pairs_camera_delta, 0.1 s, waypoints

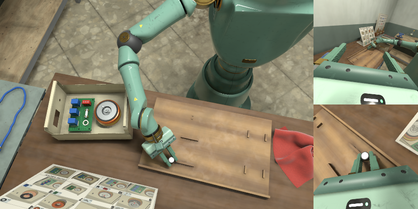R 54 207 841, 48 77 41, -77 60 -22, 21. L 608 -90 543, -90 44 0, -39 -81 43, 110. Camera 892, -4 -39 -92

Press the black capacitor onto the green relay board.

R: position x=+0 y=+0 z=+0 rotation rx=+0.0 ry=+0.0 rz=+0.1 grip=-21 | L: position x=+0 y=+0 z=+0 rotation rx=+0.0 ry=+0.4 rz=+0.6
